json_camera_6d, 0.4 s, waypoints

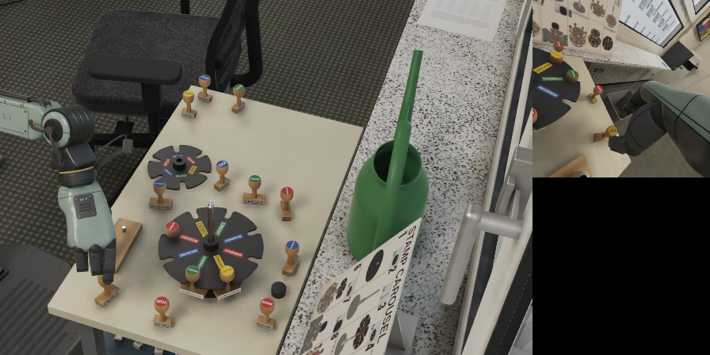R -296 157 1535, -4 71 70, 29 68 -68, 27, tips 20 24 149, 20 89 150, 8 52 89, -13 48 79. Camera 2032, 4 -71 -70
{"arm": {"position": [-0.296, 0.157, 1.535], "rotation": [0.956, -0.178, 0.234, 0.292, 0.676, -0.676], "gripper": 0.027, "thumb": [0.020, 0.024, 0.149], "index": [0.020, 0.089, 0.150], "middle": [0.008, 0.052, 0.089], "ring": [-0.013, 0.048, 0.079]}}

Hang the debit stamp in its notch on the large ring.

{"arm": {"position": [-0.298, 0.163, 1.541], "rotation": [0.956, -0.174, 0.236, 0.290, 0.677, -0.677], "gripper": 0.027, "thumb": [0.020, 0.025, 0.149], "index": [0.020, 0.087, 0.150], "middle": [0.008, 0.052, 0.090], "ring": [-0.013, 0.048, 0.079]}}
